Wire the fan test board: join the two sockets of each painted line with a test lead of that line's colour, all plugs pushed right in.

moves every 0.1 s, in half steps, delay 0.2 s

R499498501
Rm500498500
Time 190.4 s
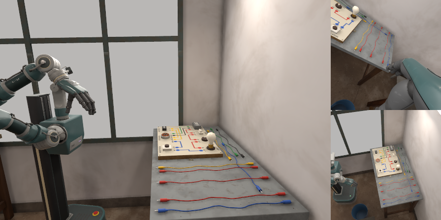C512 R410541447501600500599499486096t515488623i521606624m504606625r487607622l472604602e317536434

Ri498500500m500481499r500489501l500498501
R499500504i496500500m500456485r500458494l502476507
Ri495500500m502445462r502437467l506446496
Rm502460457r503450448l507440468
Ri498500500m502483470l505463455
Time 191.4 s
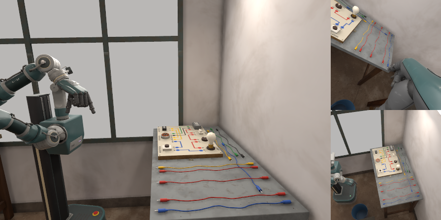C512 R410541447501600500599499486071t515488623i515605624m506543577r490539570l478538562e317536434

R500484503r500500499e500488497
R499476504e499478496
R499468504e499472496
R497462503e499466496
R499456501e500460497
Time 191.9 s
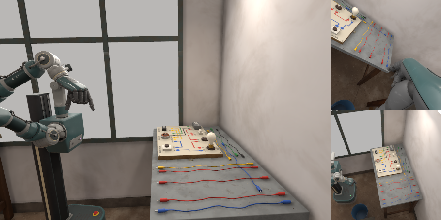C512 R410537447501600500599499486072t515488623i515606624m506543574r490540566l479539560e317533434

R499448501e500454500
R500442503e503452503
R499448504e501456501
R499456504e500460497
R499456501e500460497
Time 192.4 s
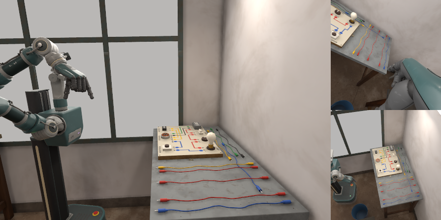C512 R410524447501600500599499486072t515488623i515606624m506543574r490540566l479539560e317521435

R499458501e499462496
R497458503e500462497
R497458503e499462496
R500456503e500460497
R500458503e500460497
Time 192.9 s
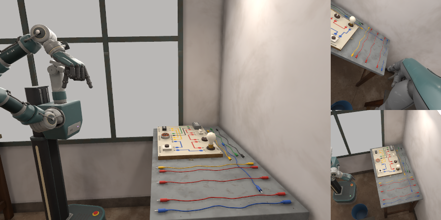C512 R410513447501600500599499486072t515488623i515606624m506543574r490540566l479539560e317510435

R500456503e500460497
R497456503e499460496
R497454503e500458497
R497456503e500460497
R499458504e500462497
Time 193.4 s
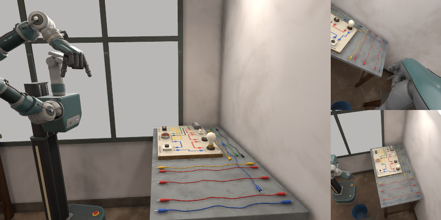C512 R410502447501600500599499486072t515488623i515606624m506543574r490540566l479539560e317498435

R499460504e500462497
R499456501e500460497
R499456501e500460497
R499454504e500460497
R499454504e500460497
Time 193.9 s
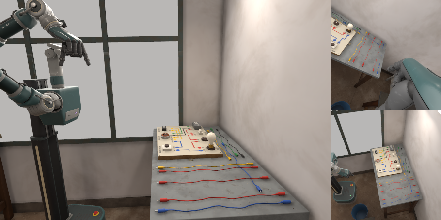C512 R410491447501600500599499486072t515488623i515606624m506543574r490540566l479539560e317487435

R497456503e499460496
R499456501e499460496
R499456501e500460497
R499458504e500460497
R499456504e500460497
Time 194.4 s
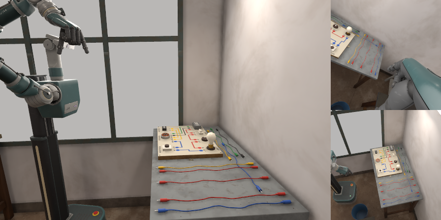C512 R410479447501600500599499486072t515488623i515606624m506543574r490540566l479539560e317475435

R499456504e500460497
R497456503e500460497
R497456503e500460497
R497456503e500460497
R500458503e499462496
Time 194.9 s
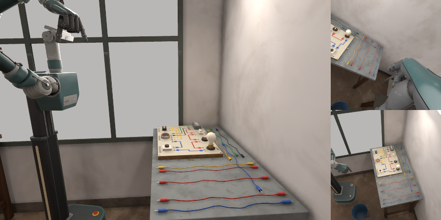C512 R410468447501600500599499486072t515488623i515606624m506543574r490540566l479539560e317464435

R500464503e498464493
R499472504e497470492
R497480503e497480494
R497486503e499492496
hold
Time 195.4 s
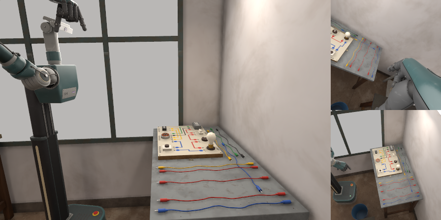C512 R410459447501600500599499486072t515488623i515606624m506543574r490540566l479539560e317454434

hold
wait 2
B501500500
B504500503
B511501506
B519502511
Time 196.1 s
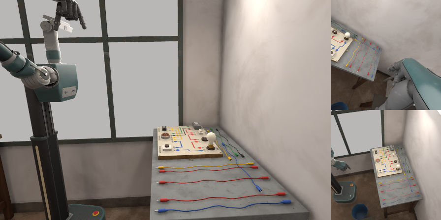C512 R410458447501600500599499486072t515488623i515606624m506543574r490540566l479539560e317452434

B526502515
B532503519
B538503522
B544504525
B548504528
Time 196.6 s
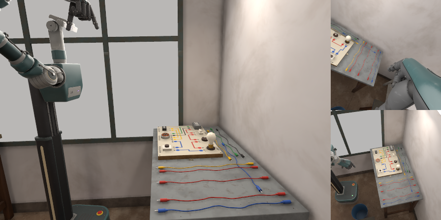C512 R424458450501600500600499491072t515488623i515606624m506543574r490540566l479539560e332452433

B552505530
B555506531
B558506533
B559506534
B560506535
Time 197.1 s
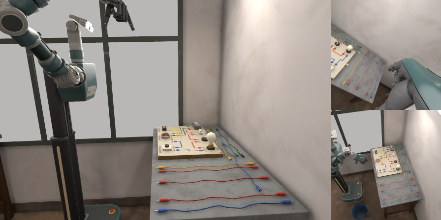C512 R458458460501600501600499501072t515488623i515606624m506543574r490540566l479539560e368452434

B560506535
B559506534
B557506533
B555506531
B551505530
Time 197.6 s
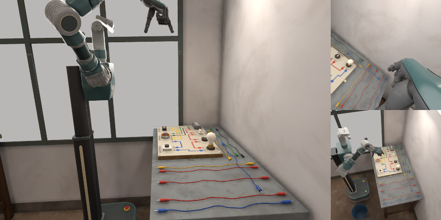C512 R499458478501600501599499514072t515488623i515606624m506543574r490540566l479539560e413452440

B547504527
B542504525
B537503521
B531503518
B524502514
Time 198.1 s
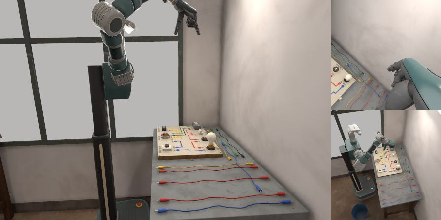C512 R531458496500600501597499524072t515488623i515606624m506543574r490540566l479539560e449452449

B517502510
B510501506
hold
hold
hold
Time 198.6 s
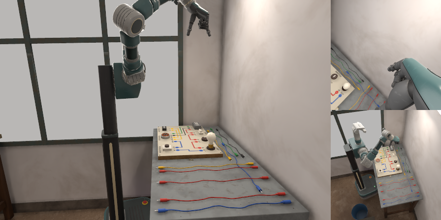C512 R545458506500600501596499528072t515488623i515606624m506543574r490540566l479539560e465452455

hold
hold
hold
hold
hold
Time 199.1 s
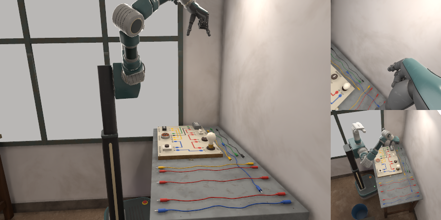C512 R544458505500600501596499528072t515488623i515606624m506543574r490540566l479539560e465452455

R501502501507498498500t500501500i500499500
R509506503517498497500t500506502i500494502
R520512503530496492500t500511501i500489501
R527516504541492489500t500514500i500485498
R537522505554490488500t500511498i500489496
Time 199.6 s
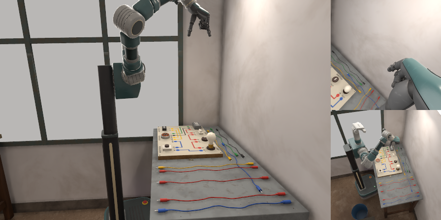C512 R546458506501600506596497529069t515490624i515603624m506543574r490540566l479539560e466454453

R544530506561490486500t500509493i500490489
R551542508563492489500t500511486i500488485
R555556509565494493500t501510485i501489487
R561572512561494500500t501510489i501490494
R564586515555494503500t501512495i501491499
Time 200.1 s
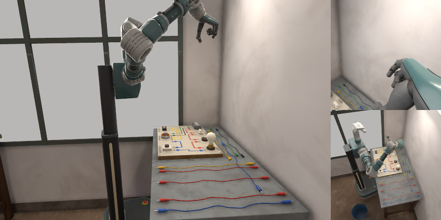C512 R557465508509585552592473529037t516510617i516580614m506543574r490540566l479539560e475481440

R565600516544494506500i501495500
R564608515534494511500t501510500i501495500e542638538
R558614512521496512500t500500499i501497499
R552614509510498513500t500504497i502490495m500500498r500501498l500500498
R550616509497500511500t500499500i500498500m500501500r500501500l501500500
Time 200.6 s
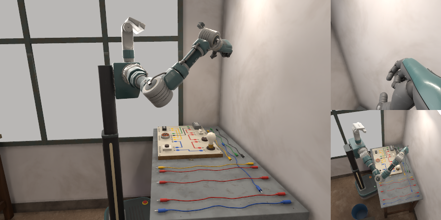C512 R574488512502554584592466519015t517526607i517568608m506543574r490540566l479539560e492525444

R548616508489502511500t500502501m500500501r500500501
R545616508480504512500t500501500i499499501m500500501r500500501l500500501
R543616508475506512500t501510496i502490495m500500498r500500498l500500498
R540616508470508510500t500501500i500499500m500501500r499500500l499500500
R540616508466510509500i499504502m500500501r500500501l500500501
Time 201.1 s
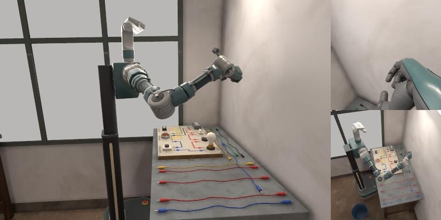C512 R588519513497556583596477519010t517528606i518564607m506543574r490540566l479539560e496537450

R537616508463510506500t500496502
R534618508462510505500l501500500
R531618508459508505500
R530618509459508505500
R530620509456510502500
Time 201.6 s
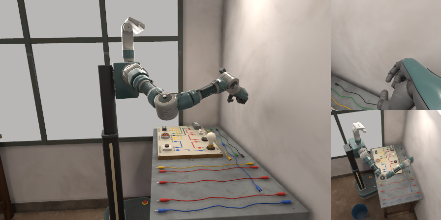C512 R598551514497578563598491517009t517530606i518564608m506543574r490541566l479539560e501540454

R527622509453510502500
R523622508452508501500
R519622510450506499500
R510622510448504499500
R500622508448504499500
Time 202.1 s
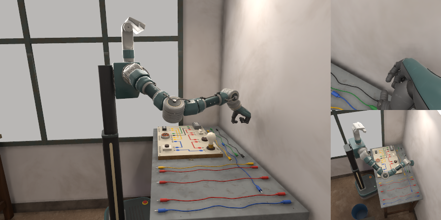C512 R606585515496596528599500511009t518529606i518564608m506543574r490541566l479539560e508546464

R490610507452502501500e519530549
R486594506458500503500
R486564503467500502500
R485542504479500502500
R490520502489500500500
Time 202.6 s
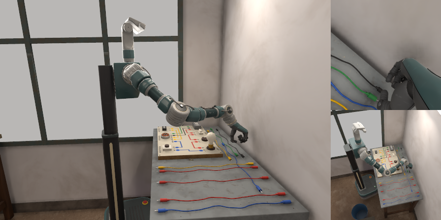C512 R606615515495599485599507508009t518529606i518564608m506543574r490541566l479539560e514554477

R494506500
hold
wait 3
R494496503
hold
hold
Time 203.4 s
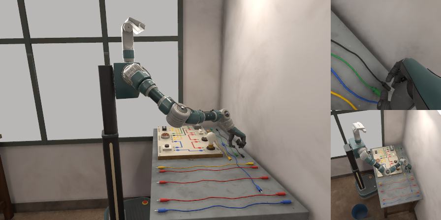C512 R605621514494597475599508508009t518529606i518564608m506543574r490541566l479539560e514557480

hold
R504488501
R513472501
R524456504
R528448505
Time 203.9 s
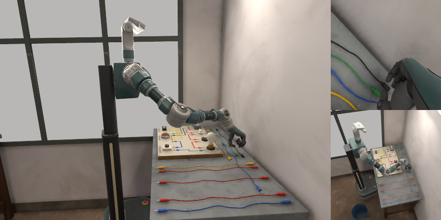C512 R605619515494597475599508508009t518529606i518564608m506543574r490541566l479539560e514556480

R526452505499500501500
R517466503
R507482501
hold
hold
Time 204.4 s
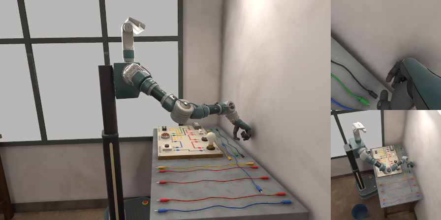C512 R611609515493597475599509508009t518529606i518564608m506543574r490541566l479539560e519553483

hold
R493508499
R486520497
R480536495
R476546493
R473552493501500499500
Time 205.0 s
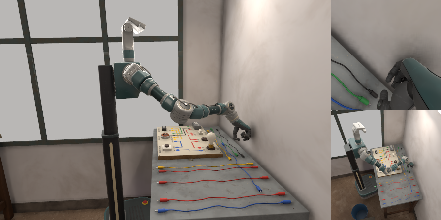C512 R611611515493597475599509508009t518529606i518564608m506543574r490541566l479539560e518553482

R473550493
R476548493
R479546493
R486540497
R493530502
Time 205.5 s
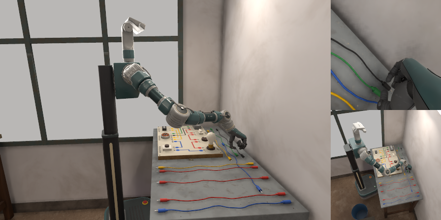C512 R605624512494597476599508508009t518529606i518564608m506543574r490541566l479539560e513558481

R496522501
R496516501
hold
hold
R497504500t500502500i500499501e507494501
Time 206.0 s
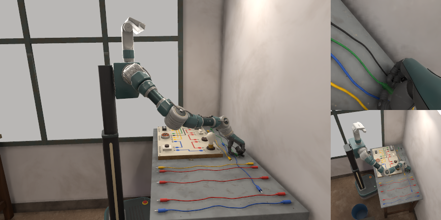C512 R603631512494597476599508508009t518529606i518564607m506543574r490541566l479539560e512560482

R497500500499500504500t500505500i500496501
hold
R494500500i501495500
Rt500502500i501495500
Ri501495500
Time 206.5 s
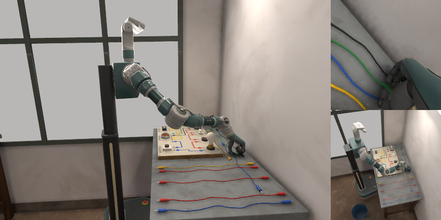C512 R604631512493597475599509508004t518533606i518562608m506543574r490541566l479539560e513559482

Ri500499500
Rt500502498i500496498m500500499r500500499
Rt501506497i501493496m500500497r500500497l500500498
Rt501508496i502490495
Rm500500497r500500497l501500497
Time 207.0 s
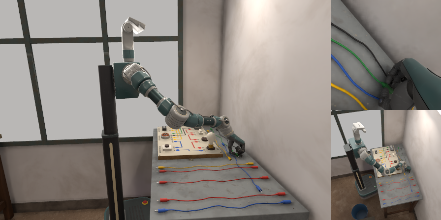C512 R603631512493597475599509508001t517535606i518559608m506543574r490541566l479539560e513559482

R496496504t501508496m500500497r500500497
R496494510m500500497l501501497
R496494518t501509496m500500497r500500497
R496496524m500500497l500500498
R496500521m500500497r500500497l500500498
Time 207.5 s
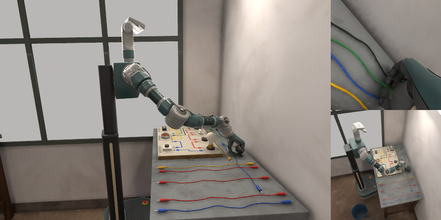C512 R603630513493597475599509508001t518535606i519558608m506543569r490540562l479539556e513559482

R499504513
R499502504i502490495m500501497r499501498l500501498
hold
hold
Rm500501499r500501499l500501499
